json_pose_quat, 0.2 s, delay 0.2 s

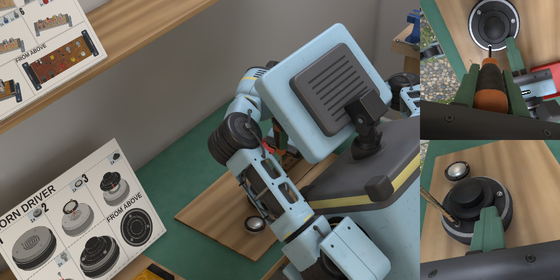R 489 -89 68, 0 85 -53, 100 1 1, 0. L 444 -85 202, 0 2 -100, 87 -50 -1, 29. Base. Camera -457 1145 1360, 55 -58 -60, -76 -64 -7
{"right": {"position": [0.489, -0.089, 0.068], "rotation": [0.339, -0.615, -0.624, -0.343], "gripper": 0.000}, "left": {"position": [0.444, -0.085, 0.202], "rotation": [0.007, -0.866, -0.499, -0.005], "gripper": 0.029}, "base": [0.000, 0.000, 0.000]}

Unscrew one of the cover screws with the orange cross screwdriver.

{"right": {"position": [0.489, -0.089, 0.061], "rotation": [0.338, -0.617, -0.626, -0.336]}, "left": {"position": [0.444, -0.085, 0.207], "rotation": [0.008, -0.874, -0.486, -0.006], "gripper": 0.000}}
